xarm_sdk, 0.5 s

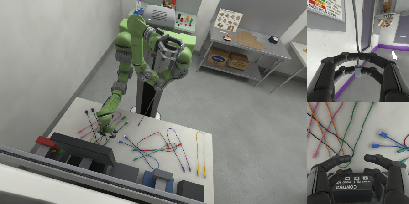R 556 -165 129, 5 1 -100, 0 100 1, 26, tips 18 -21 131, 18 21 131, -18 21 131, -18 -21 131. L 384 146 782, 47 88 -7, -88 47 0, 0, tips 19 7 130, 18 -4 129, -18 -13 130, -18 14 130. Base. Camera 894 110 1124, -59 -3 -81, -23 96 14
right.set_servo_cartesian([555.9, -165.1, 129.1, 179.6, 3.1, 179.8])
right.set_gripper_position(178)
right.move_thumb(18.4, -21.4, 130.9)
right.move_index(18.4, 20.9, 130.9)
right.move_middle(-18.4, 20.9, 130.9)
right.move_ring(-18.4, -20.9, 130.9)
left.set_servo_cartesian([384.3, 146.4, 781.5, -177.8, 86.2, -116.0])
left.set_gripper_position(0)
left.move_thumb(19.0, 7.2, 130.2)
left.move_index(18.4, -4.4, 129.4)
left.move_middle(-18.4, -13.3, 129.7)
left.move_ring(-18.4, 13.8, 129.5)
base.move(0.0, 0.0, 0.0)

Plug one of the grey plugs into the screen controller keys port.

right.set_servo_cartesian([556.0, -161.7, 129.4, 180.0, 3.1, 179.8])
right.set_gripper_position(176)
right.move_thumb(18.4, -21.3, 130.9)
right.move_index(18.4, 21.0, 131.2)
right.move_middle(-18.4, 21.0, 131.2)
right.move_ring(-18.4, -21.0, 131.2)
left.set_servo_cartesian([384.7, 152.3, 780.8, -177.4, 86.1, -115.7])
left.move_thumb(18.4, -14.4, 110.8)
left.move_index(18.4, 27.1, 98.4)
left.move_middle(-18.4, 19.1, 101.2)
left.move_ring(-18.4, -18.9, 101.9)
base.move(-0.1, 1.7, 0.0)
